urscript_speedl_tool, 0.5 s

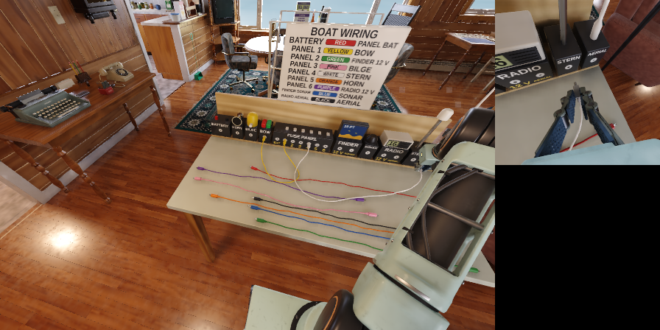R 732 557 528, 41 83 39, 89 -27 -37, 13. Base. Camera 637, 0 72 70, 100 0 0

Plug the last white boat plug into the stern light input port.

speedl(in_tool([0.008, -0.004, 0.028, 0.09, 0.04, -0.18]), a=5)
rq_move(240)
set_base([0.000, 0.000, 0.000])
